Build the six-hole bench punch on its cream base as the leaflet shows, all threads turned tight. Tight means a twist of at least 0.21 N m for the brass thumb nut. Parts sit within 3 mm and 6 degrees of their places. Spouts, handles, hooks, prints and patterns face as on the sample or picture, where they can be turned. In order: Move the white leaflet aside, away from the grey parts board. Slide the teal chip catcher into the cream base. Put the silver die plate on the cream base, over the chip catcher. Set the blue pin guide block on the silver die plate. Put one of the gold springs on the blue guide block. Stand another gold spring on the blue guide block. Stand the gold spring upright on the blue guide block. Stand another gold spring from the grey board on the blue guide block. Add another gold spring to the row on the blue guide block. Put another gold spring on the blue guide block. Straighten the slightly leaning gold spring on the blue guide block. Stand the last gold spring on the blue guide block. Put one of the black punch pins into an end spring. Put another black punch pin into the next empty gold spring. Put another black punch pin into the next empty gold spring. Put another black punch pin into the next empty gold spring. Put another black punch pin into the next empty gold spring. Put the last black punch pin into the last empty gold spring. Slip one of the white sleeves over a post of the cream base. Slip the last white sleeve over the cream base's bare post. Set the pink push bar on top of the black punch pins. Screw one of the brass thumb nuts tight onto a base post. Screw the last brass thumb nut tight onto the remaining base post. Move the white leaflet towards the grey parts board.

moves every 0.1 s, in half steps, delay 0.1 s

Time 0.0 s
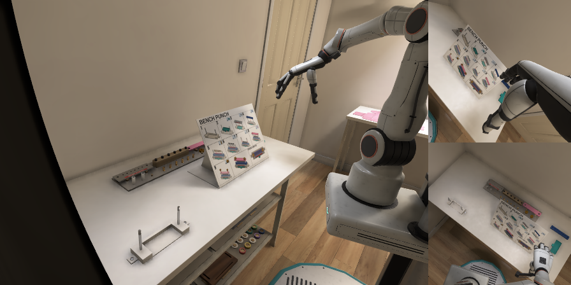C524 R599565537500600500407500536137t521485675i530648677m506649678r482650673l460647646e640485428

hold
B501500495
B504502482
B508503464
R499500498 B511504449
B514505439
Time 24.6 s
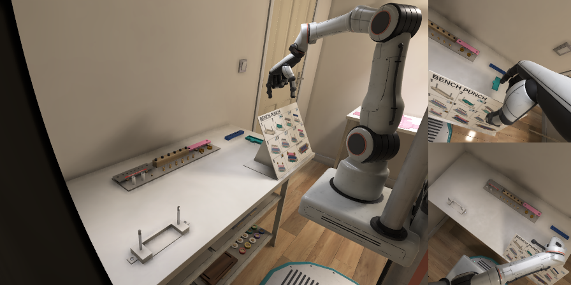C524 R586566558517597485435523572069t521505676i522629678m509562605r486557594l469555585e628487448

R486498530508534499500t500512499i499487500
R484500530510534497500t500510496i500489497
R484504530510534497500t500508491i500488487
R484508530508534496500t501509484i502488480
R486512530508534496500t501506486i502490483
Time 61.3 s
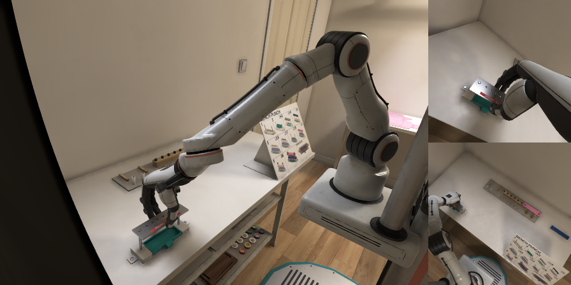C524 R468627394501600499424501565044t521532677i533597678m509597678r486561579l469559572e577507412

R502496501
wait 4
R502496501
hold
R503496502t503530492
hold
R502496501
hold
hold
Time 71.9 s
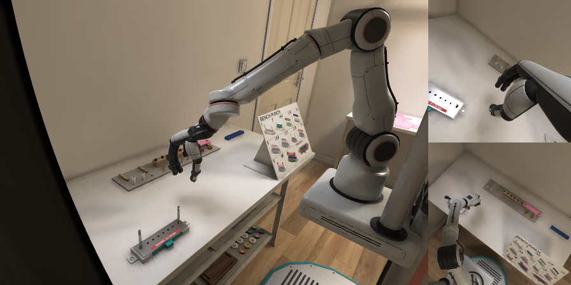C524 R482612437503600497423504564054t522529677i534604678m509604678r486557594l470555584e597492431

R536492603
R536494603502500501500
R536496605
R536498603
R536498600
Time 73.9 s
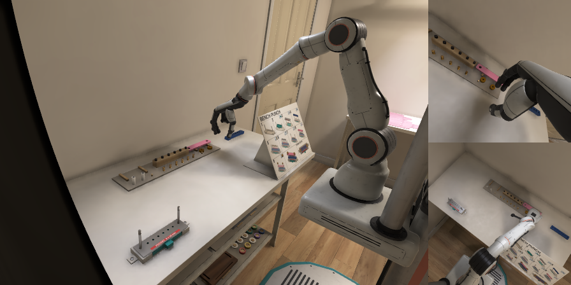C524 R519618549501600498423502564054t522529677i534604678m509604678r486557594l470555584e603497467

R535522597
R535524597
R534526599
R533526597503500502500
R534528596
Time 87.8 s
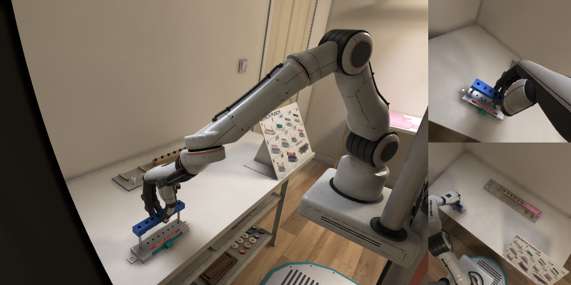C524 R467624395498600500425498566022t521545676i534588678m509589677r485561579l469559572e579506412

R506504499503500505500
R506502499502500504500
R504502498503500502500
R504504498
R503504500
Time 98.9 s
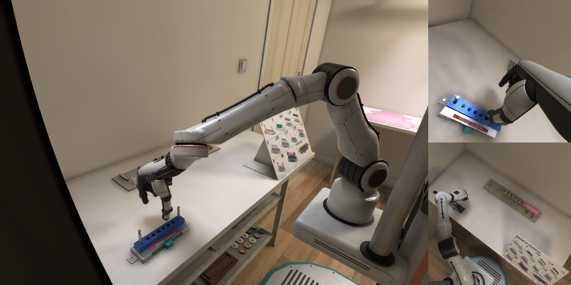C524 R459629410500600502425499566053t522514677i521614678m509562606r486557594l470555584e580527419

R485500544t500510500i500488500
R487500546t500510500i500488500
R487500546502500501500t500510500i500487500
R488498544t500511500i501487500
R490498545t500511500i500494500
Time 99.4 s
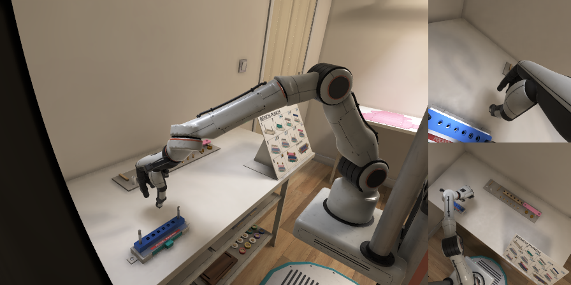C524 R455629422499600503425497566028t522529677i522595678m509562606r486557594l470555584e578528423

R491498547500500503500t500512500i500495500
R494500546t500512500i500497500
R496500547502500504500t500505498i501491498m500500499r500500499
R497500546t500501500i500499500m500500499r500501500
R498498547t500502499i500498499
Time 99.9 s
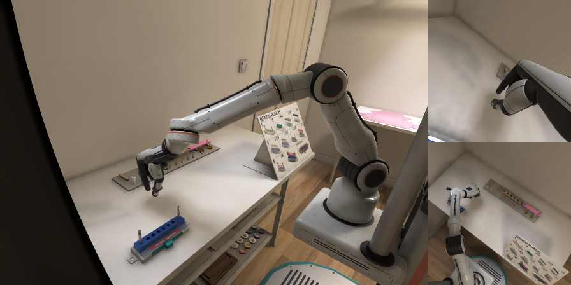C524 R452630435497600503425496566006t522546677i522584678m509562606r486557594l470555584e577528427

R501498547502500501500t500512497i501492497m500500497r500501497l500501498
R504498549t500501500i500502500m500500501r500499500l500500501
R505500548502498501500t500501500i500500501m500500501r500499500l501500500
R504500547t501504499i501496499m500500498r500500498l501500498
R502498545500500503500t501513496i502487495m500499495r500500496l501501496
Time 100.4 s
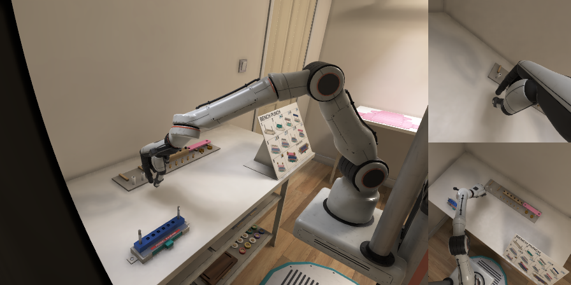C524 R451630448497600504424495565001t522549676i523582677m509562605r486557593l470555584e578527432

R503496548t500497501i499505501m500500501r500500501l500500501
R505498548503500502500m500500503
R505500548t499492503
R504498547m500500501
R504498547500500503500
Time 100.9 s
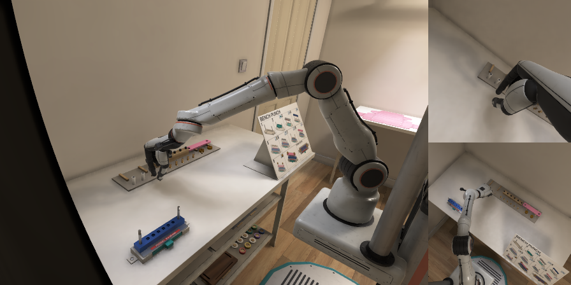C524 R452630459495600505424493565002t522549676i523583678m509562605r486557593l470555584e578527436

R503498548
R504500549
R504498547
R504498547502500501500
R503498548
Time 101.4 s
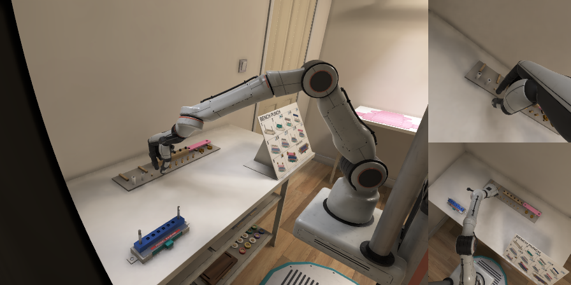C524 R452631472494600505424492565005t521547677i522584678m509562606r486557594l470555585e578527441

R504500547500500503500
R505500548
R504500547503500502500
R503500548
R502498545
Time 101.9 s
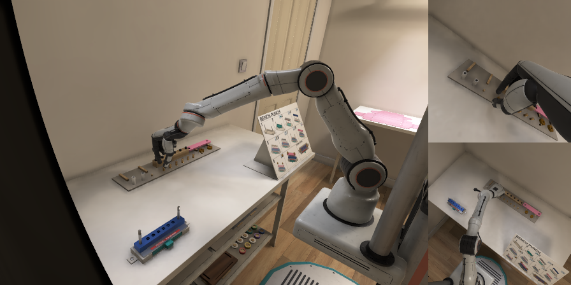C524 R452631487493600506424491564005t521547677i522584678m509562606r486557594l470555585e578528446

R505496539500500503500
R503496525
R503498515
hold
R503498500
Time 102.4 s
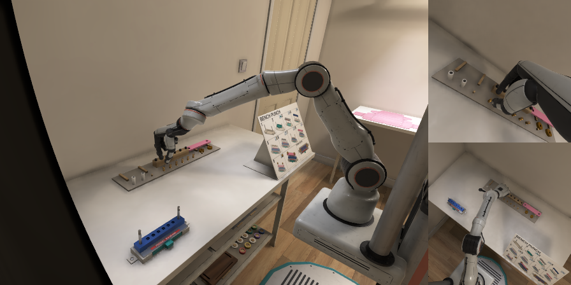C524 R452631495492599506424490564005t521547677i522584678m509562606r486557594l470555585e577529449

hold
hold
hold
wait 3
R503504500
R502512501
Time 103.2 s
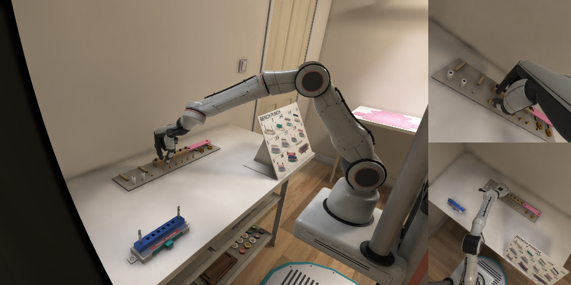C524 R452632495492599507424489564005t521547677i522584678m509562606r486557594l470555585e577529449

R500522500
R500528500
R503532500
R503526500
R503520500
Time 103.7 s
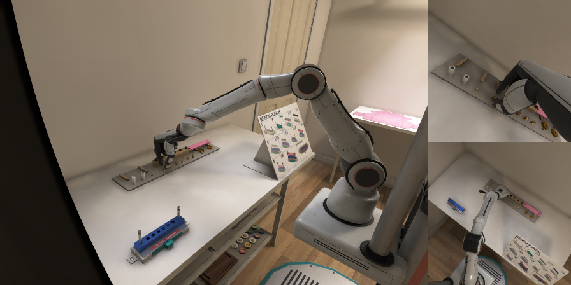C524 R452639495492599506424490564005t521547677i522584678m509562606r486557594l470555585e575531450

R503512500
R503504500
hold
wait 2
Rt500504500i500498500
R502498501t500507500i500495500
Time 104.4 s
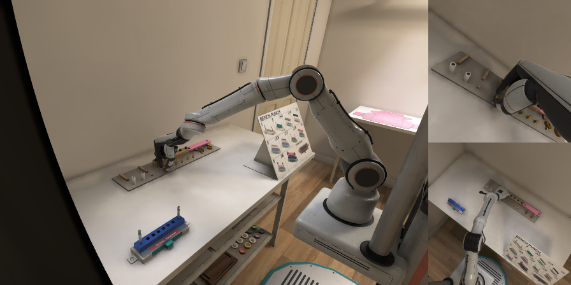C524 R452642495492599507424489564005t521547677i522584678m509562606r486557594l470555585e574532450

hold
Rt500506500i501495500
Rt500503499i500497499
Rt501506498i501494498m500500498r500501498l500500498
Rt501510496i502491496m500499495r500500496l501501496
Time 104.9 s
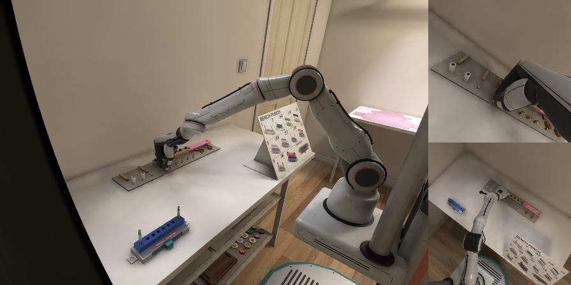C524 R452642495492599507424489564000t521553677i523581679m509562605r486557594l470555585e574532450

Ri502490496r500500496
Rt501511497m500500495r500500496l501501496
Ri501490497m500500495r500500496l501501497
Rr500500496l501501497
Rm500500496r500501496l500501497
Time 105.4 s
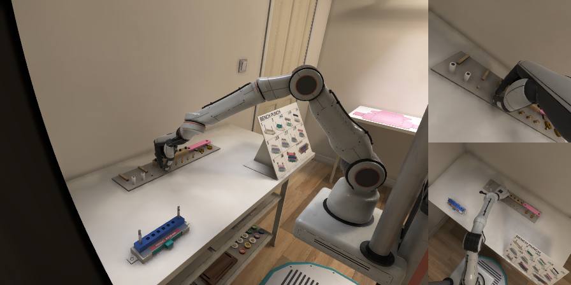C524 R452642495492599507424490564000t521553677i523580678m509562599r486557588l470557579e574532450

Rm500500496r500501496l500501497
R503496500
R503490500m500500496r499501496l500501497
R503480500
R502468497m500501496r499502498l500501498
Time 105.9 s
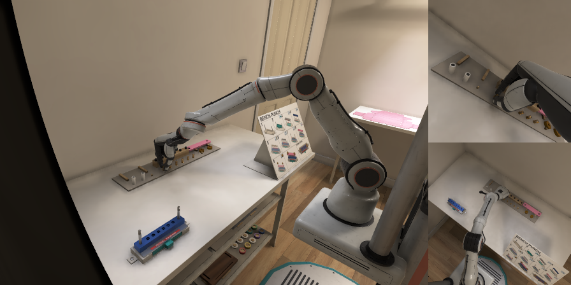C524 R452641495492599506424489564000t521554677i523580678m509562592r486558582l469559574e574532450

R503460487501500498500
R504464463502500497500m500502498r500502499
R505474435504500498500
R508486412505500497500
R508492397504500495500
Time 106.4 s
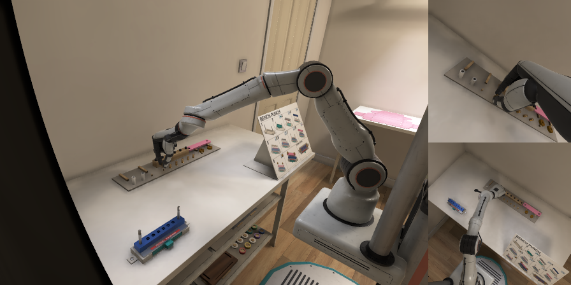C524 R452633485493599509424489564000t521554677i523580678m509564589r486560580l469559573e577529446

R507494391505500494500
R509494392505500494500
R508494394505500494500
R508494394504500495500
R508494394504500495500
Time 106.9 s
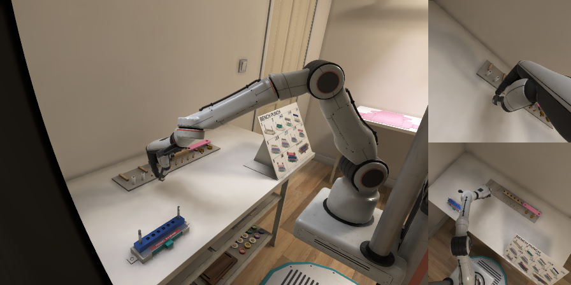C524 R454631459497599513424489564000t521554677i523580678m509564589r486560580l469559573e579527434

R508494394505500494500
R507494391505500494500
R507494391504500495500
R509494392504500495500
R509494392504498495500
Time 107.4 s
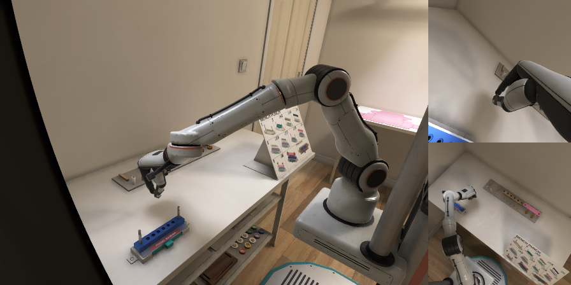C524 R456630431500598518424488564000t521554677i523580678m509564589r486560580l469559573e577529422

R506494395505498494500
R506494395503500492500
R508496397502500494500
R507496404504500495500
R507496421
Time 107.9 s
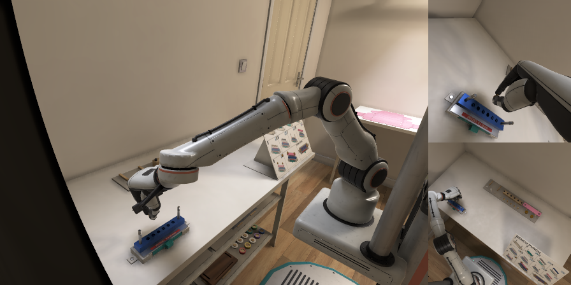C524 R458629399505597523423489563000t521554677i523580678m509564589r486560580l469559573e574535409

R505496435502500497500
R502496458
R503498474
R502496488
R502498497
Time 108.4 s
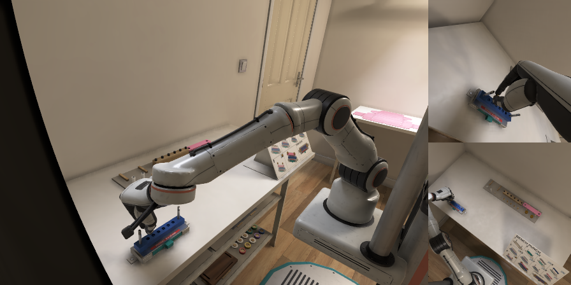C524 R459628386507597525423489563000t521554677i523580678m509564589r486560580l469559573e571541401

hold
hold
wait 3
R503504502
R503510502
R504516501
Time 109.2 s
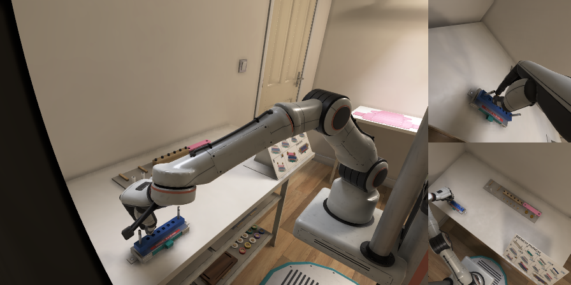C524 R459629386507597525423490563000t521554677i523580678m509564589r486560580l469559573e571542401

R504518501
R504516501
R503512500
R501506498
R501502498
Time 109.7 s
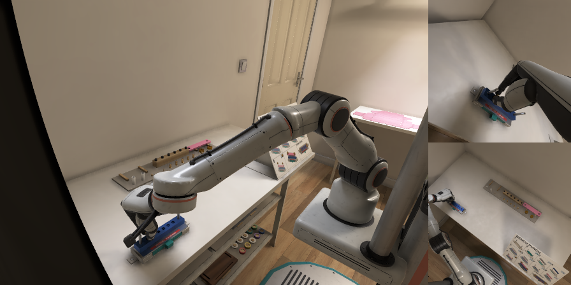C524 R460634386507597525423490563000t521554677i523580678m509564589r486560580l469559573e571542401

R501500498
R498500499
R500502500498500503500
R502502501493500505500
R507500508487498510500
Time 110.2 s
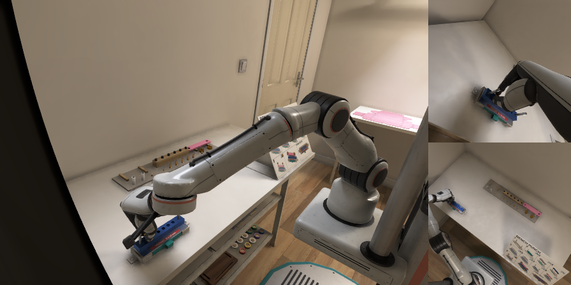C524 R459634385506597524423489563000t521554677i523579678m509564589r486560580l469559573e570543400

R508500512483500515500
R510500510482500516500
R509502507484500513500
R508502506491500508500
hold
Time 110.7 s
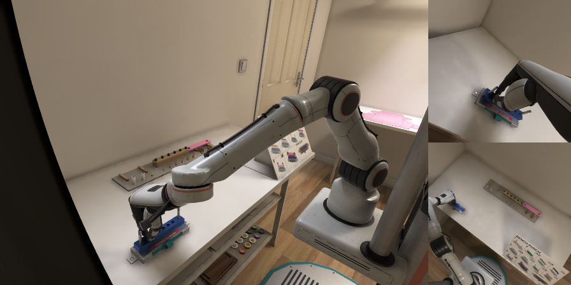C524 R460634386494599510424489564000t521554677i523579678m509564589r486560580l469559573e577534406

hold
hold
hold
hold
hold
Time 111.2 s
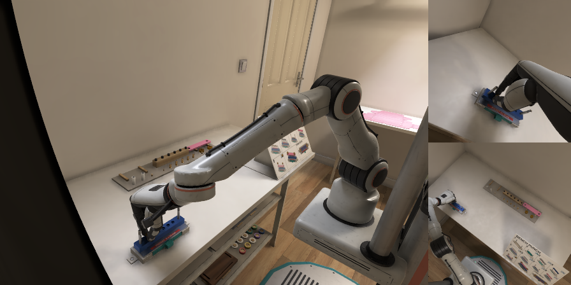C524 R460634386493599509424489564000t521554677i523579678m509564589r486560580l469559573e578533406

R502496501
R502492501502500497500
R497490498510500490500
R493494492518500484500
R495500491522500482500
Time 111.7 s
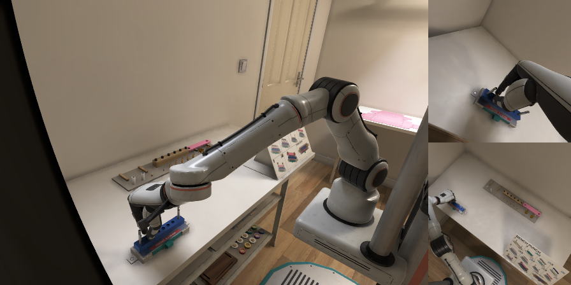C524 R460633386498599514424490564000t521554677i523579678m509564589r486560580l469559573e576534406

R497502495520500485500
R498500496509500492500
R498500499
R500500497500500500500t502511496i501491497r500501499l500500499
R500500497
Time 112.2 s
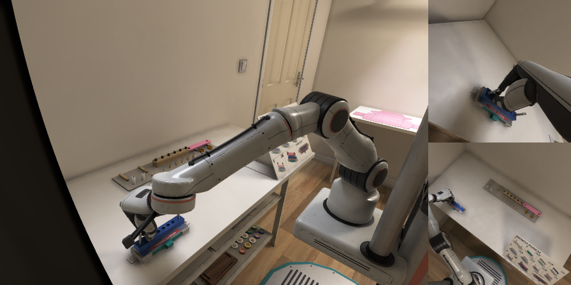C524 R459634385507597525423490563000t521554677i523579678m509564589r486560580l469559573e570543400

R501500498498500503500
R503500502492500507500
R507498508487500513500
R508496512482500516500
R510498510482500516500
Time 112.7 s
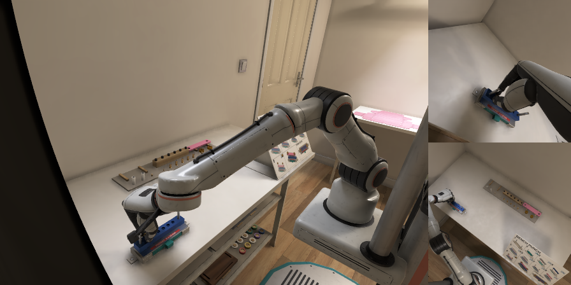C524 R459634385501598518423489563000t522554676i523580678m509564589r486561579l468559572e572540402

R509500507484500513500
hold
hold
R502500501
hold
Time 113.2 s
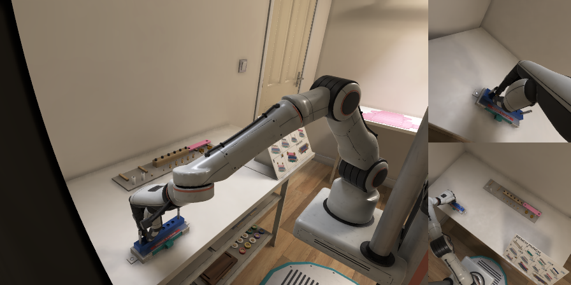C524 R460634386494599510424489564000t522554676i523580678m509564589r486561579l468559572e577533406

Rt501508498i501493498
Rt500503499i500498499
Rt500499500i500501500
Rt500499500i500501500
Rt500498500i500502500
